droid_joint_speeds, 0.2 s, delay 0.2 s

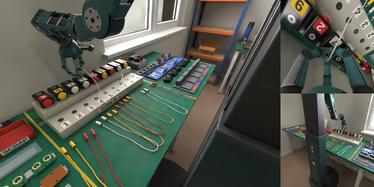R joints -11 30 63 -40 -88 -95, 552 22 148, -1 0 -100, -28 96 0, 6, tips 0 -10 151, 8 5 150, -12 7 150. Torso joints 830. Base. Camera -43 304 442, 48 -66 -58, -80 -60 2

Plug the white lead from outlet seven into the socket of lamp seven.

[0.00, 0.03, -0.07, 0.00, 0.03, 0.02, 0.82, 0.000, 0.030, -0.026, -0.027, -0.018, -0.040, 0.028, -0.018, -0.040, 0.000, 0.000, 0.000, 0.00]
